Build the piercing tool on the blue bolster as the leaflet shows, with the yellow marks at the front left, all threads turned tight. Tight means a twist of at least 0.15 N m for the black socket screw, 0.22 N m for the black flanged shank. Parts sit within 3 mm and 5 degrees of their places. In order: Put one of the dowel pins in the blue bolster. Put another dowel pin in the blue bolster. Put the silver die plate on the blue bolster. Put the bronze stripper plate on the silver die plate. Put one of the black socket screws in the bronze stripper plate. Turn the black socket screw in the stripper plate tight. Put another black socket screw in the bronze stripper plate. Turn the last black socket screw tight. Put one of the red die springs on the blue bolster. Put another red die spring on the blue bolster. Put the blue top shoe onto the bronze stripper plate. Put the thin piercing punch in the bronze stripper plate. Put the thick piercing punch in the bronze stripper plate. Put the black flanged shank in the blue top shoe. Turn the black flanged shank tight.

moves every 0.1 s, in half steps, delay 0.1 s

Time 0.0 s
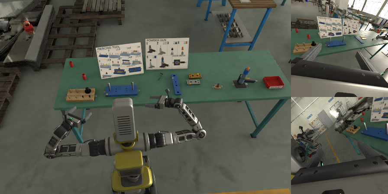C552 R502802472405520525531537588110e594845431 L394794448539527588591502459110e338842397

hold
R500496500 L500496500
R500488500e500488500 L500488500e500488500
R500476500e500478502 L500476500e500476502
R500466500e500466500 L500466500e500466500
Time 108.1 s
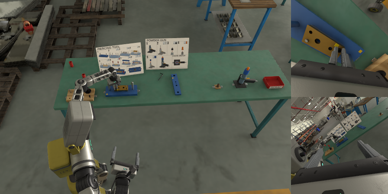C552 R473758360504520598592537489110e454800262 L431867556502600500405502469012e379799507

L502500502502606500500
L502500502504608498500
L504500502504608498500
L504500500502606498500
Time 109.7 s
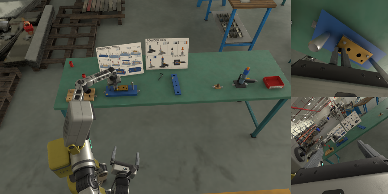C552 R474758360504520598592537488110e454800262 L431868556501600500596499526010e379800507

L502500500502606498500
L502500500502600498500
L502500500502562498500
L502500500502522498500
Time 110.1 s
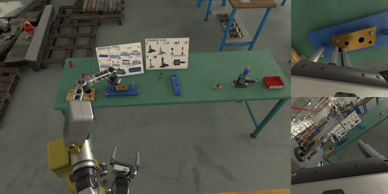C552 R474758360504520598592537488110e454800262 L431868556501600499587499451010e379800507

L502500500500504500500
hold
hold
L502500500500498498510
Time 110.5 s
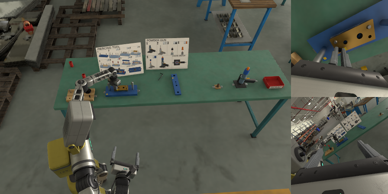C552 R474758360504520598592537488110e454800262 L431868556501600500582499442010e379800507

L502500500500498498509
hold
hold
L498500500500492500500
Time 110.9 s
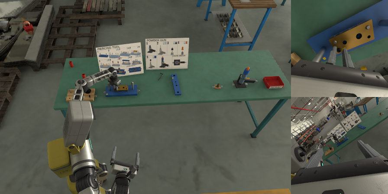C552 R474758360504520598592537488110e454800262 L431867556502600500582499443019e379800507

L498500500500456500500
L500500500498416502500e500494498
L500500500498398502500
L502500500498394500500
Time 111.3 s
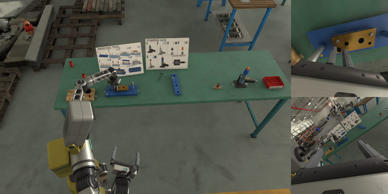C552 R474758360504520598592537488110e454800262 L431868556501600500596499472019e379800507

L500500500498394500500
L500500500498394500500
L500500500498392500500
L500500500498392500500
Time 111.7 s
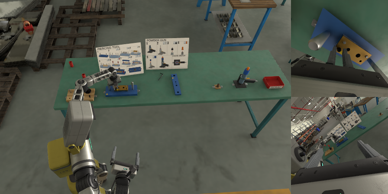C552 R474758360504520598592537488110e454800262 L431867556502600500587499548019e379800507

L500500500498394500500
L500500500498394500500e502496502
L500500500498394500500
L500498500498394500500
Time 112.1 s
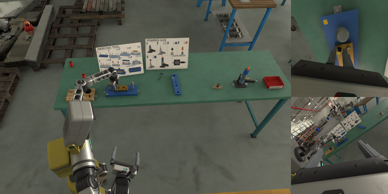C552 R474758360504520598592537488110e454800262 L431868556502600500526500597019e379800507

L498500500496394500500
L498500500496394500500
L500500500498392500500
L500500500498392502500
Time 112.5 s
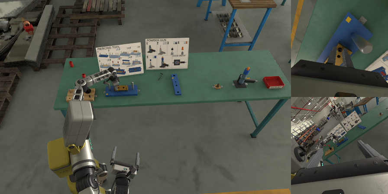C552 R474758360504520598592537488110e454800262 L431867556503600500449502586019e379800507

L500500500498394502500e502494500
L500500500498394500500
L500500502498394498500
L500502500498394500500
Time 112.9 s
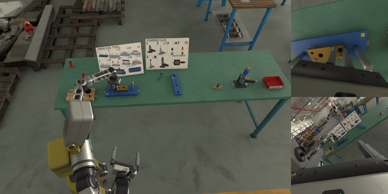C552 R474758360504520598592537488110e454800262 L431867556502600500403502523019e379799507

L500500500498394500500
L500500500498394500500
L500500500498394500500
L500500500498394500500
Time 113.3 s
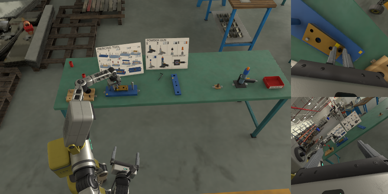C552 R474758360504520598592537488110e454800262 L431868556502600501416502446019e379800507

L500500500498392500500
L500500500498392500500e504496502
L500500500498394500500
L500498500498402500500
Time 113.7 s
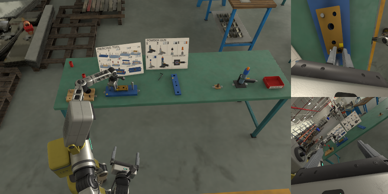C552 R474758360504520598592537488110e454800262 L431868556501600501480501402019e379800507

L498500500498438500500
hold
L500500500500496500500
L500500500500500500481
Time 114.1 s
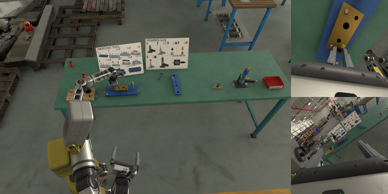C552 R474758360504520598592537488110e454800262 L431868556502600500527500404019e379800507

hold
hold
hold
L502500500500508500500
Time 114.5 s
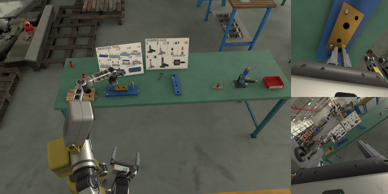C552 R474758360504520598592537488110e454800262 L431868556501600500527500404011e379800507

L502500500502544500500
L502500500502584500500
L502500500502602500500
L502500500502606500500
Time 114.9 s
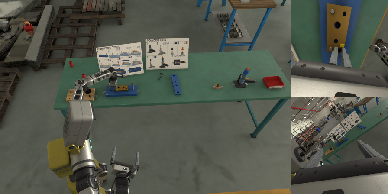C552 R474758360504520598592537488110e454800262 L431868556501600500485500401011e379800507

L502500500502606498500
L502500500502606498500e500492502
L502500500502606498500
L502500500502606498500
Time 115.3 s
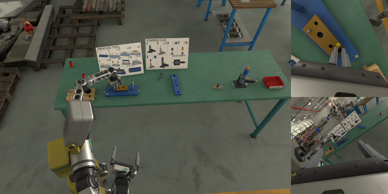C552 R473758360504520598592537488110e454800262 L431868556501600500419501441011e379799507

L502500502504608498500
L502500502504608498500
L502500502502606498500
L502500502502606498500
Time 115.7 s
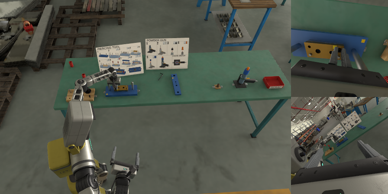C552 R473758360504520598592537488110e454800262 L431868556501600500402501518011e379799507

L504500500502606498500
L504500500502606498500
L504500500502606498500
L504500500502606498500
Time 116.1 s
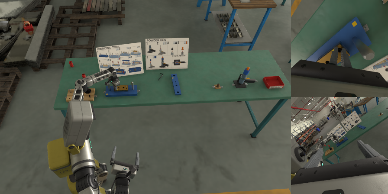C552 R473758360504520598592537488110e454800262 L431868556502600500444501583011e379800507

L502500500502606498500e502492502
L502500500502608498500
L502500500502608500500
L502500500502606500500
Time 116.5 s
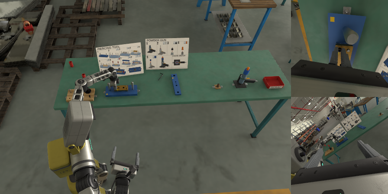C552 R473758360504520598592537488110e454800262 L431868556502600499520500598010e379799507

L502500500502606498500
L502500500502606498500
L502500500504606498500
L502500500504606498500
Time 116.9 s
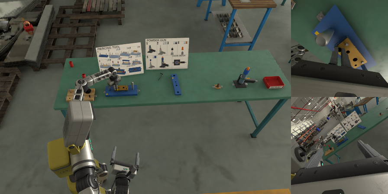C552 R474758360504520598592537488110e454800262 L431868556501600499584499554010e380800507

L502500500502608498500
L502500502502608500500
L502500502502608498500
L502500500502602498500
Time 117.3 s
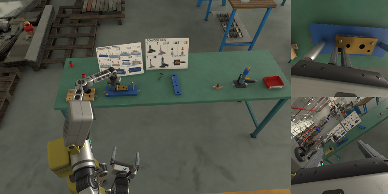C552 R474758360504520598592537488110e454800262 L431868556501600499598499479012e380800507

L502500498502564498500
L502500498500524500500
hold
hold
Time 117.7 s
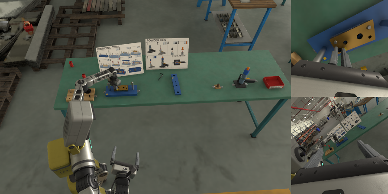C552 R473758360504520598592537488110e454800262 L431868556501600500582499443011e379800507

L502500500500498498510
L502500500500498498508
hold
hold
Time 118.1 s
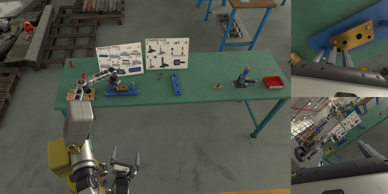C552 R474758360504520598592537488110e454800262 L431868556501600500582499443019e379800507

hold
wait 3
L500482500
L498462500
L496436500500496500500e490476503
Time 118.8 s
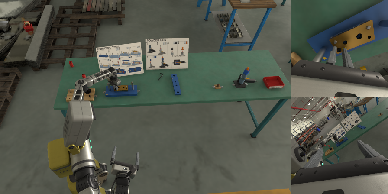C552 R474758360504520598592537488110e454800262 L431866556502600500582499443019e379800507

L494418499500492500513
L494404497500484500500
L490400497500476502500
L486398497500472502500
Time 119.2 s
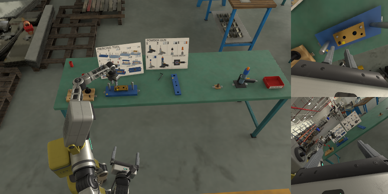C552 R474758360504520598592537488110e454800262 L430849556502600500586498449032e376795507

L482404494498472502500
L475420492498474500500
L465442491500476500500
L451468487500476502500
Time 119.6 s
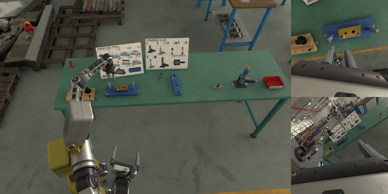C552 R474758360504520598592537488110e454800262 L426829554501600500595499467032e374792507

L439488482498476502500
L424498477498474500500
L408500471500470500500
L401500469500468502500e407496465
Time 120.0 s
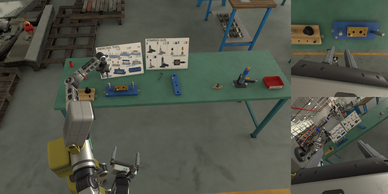C552 R474758360504520598592537489110e454800262 L413825551501600500599499486032e362790504

L402500471498468500500e416498458
L408500473498468500500
L414502474498470502500
L430504477498476502500e444484457
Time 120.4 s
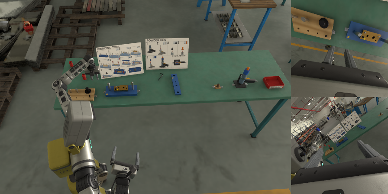C552 R474758360504520598592537488110e454800262 L392825545501600500599499511032e343789495

L443512483500480500500
L457536488500478500500
L465562491498474500500
L476582494498474500500
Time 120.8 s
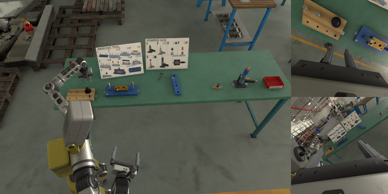C552 R474758360504520598592537489110e454801262 L379828540500600500596500528032e332787487

L484596495500474500500
L488600497500474502500
L490594497500478502500
L494580499500484500500e502514502
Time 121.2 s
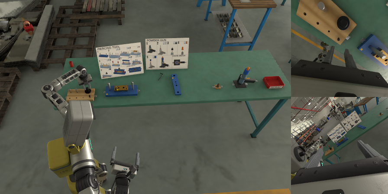C552 R474758360504520598592537488110e454801262 L375848539500600499588500547032e329788484

L496564500500490500500
L498544500
L498526500502498500500
L500512500
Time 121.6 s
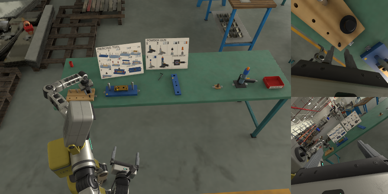C552 R474758360504520598592537488110e454800262 L374863539500600499584501554032e330790485

hold
hold
hold
L498510500
L498520500500500500492
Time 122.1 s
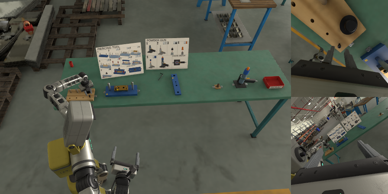C552 R474758360504520598592537488110e454800262 L374864539500600500584500554032e330790485

L500528500
L500530500500502498500
L500524500
L500514500500500500500
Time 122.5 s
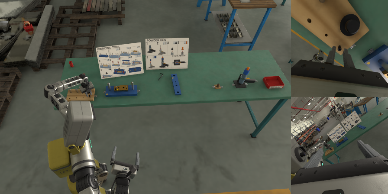C552 R474758360504520598592537488110e454800262 L373870539500600500584500554024e331790486

L500506500
hold
hold
L500500500500500500476
hold
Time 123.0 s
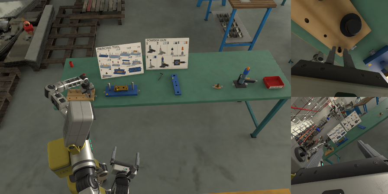C552 R474758360504520598592537488110e454800262 L373872539500600500584500554024e332791486

hold
hold
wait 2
L500482500
L500464500
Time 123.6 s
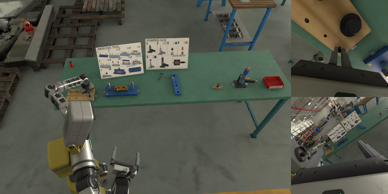C552 R474758360504520598592537488110e454800262 L373872539500600500584500554012e332791486

L500448498
L504444496500498500500e489498489
L513454489500496500500
L524470480500492500500
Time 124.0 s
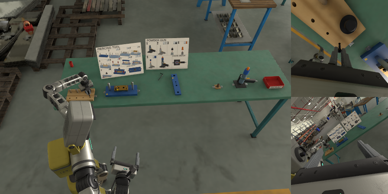C552 R474758360504520598592537488110e454800262 L374862539500600500584500554012e330789484

L546478462500488500500
L563480446498482500500
L574478437498478500500
L579478433500478500500e513502513
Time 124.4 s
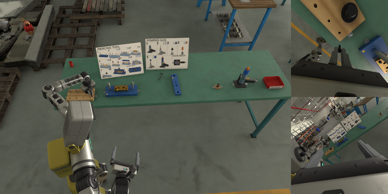C552 R474758360504520598592537488110e454800262 L383856531500600500579500562012e329788484

L579478429500478500500e520508520
L579478427498476500500e524508524
L577478425498474500500
L574482423498476500500
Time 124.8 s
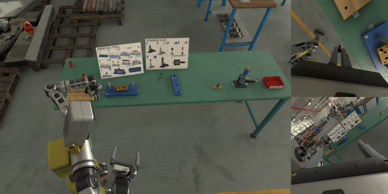C552 R474758360504520598592537488110e454800262 L400851516500600500567500574012e334789488

L572482420498476498500
L570484418498474498500
L568486416500474500500
L564488414500476500500
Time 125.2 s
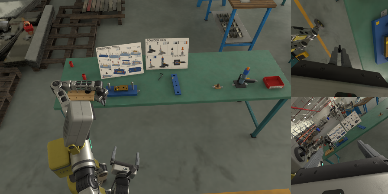C552 R474758360504520598592537488110e454800262 L416847498501600500552500585012e343789496

L563490411498476500500
L561490409498474500500
L557492409500474500500
L553494407500476500500
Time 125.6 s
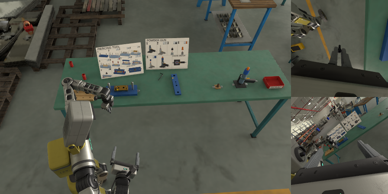C552 R474758360504520598592537488110e454800262 L430845479501600500535500593012e362791504

L551496404498476500500e619504515
L549496404498474500500e624498504
L549496404498474498500
L545498406498476500500
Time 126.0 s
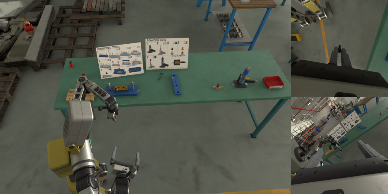C552 R474758360504520598592537488110e454800262 L441843458500600500518499598012e388793507

L538498419500480500500
L530498435500484500500
L520500456498488498500
L513500473
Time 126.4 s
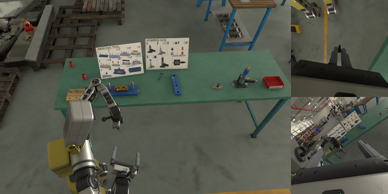C552 R474758360504520598592537488110e454800262 L449843440500600501503499600012e412793502

L505500486500498500500
L502500496500498500500
hold
hold
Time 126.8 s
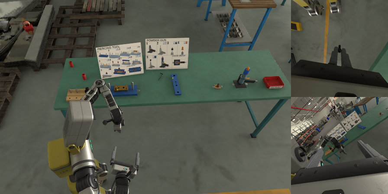C552 R474758360504520598592537488110e454800262 L451843437501600500499500600012e416794500

hold
B498500507
B495500518
B490500531
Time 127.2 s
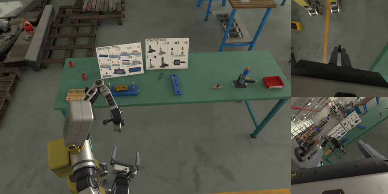C552 R474758361504520598592537489110e454800262 L450843437501600500498500600012e415794500

B486499543
R498500502 B482499554
L498500500 B479499562
B477499569
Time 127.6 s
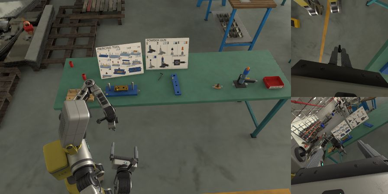C552 R470758369491520598593537501110e463800268 L437843442501600500486500599012e394794500

B476498574
B475498576
L500498500 B475498575
B476498573
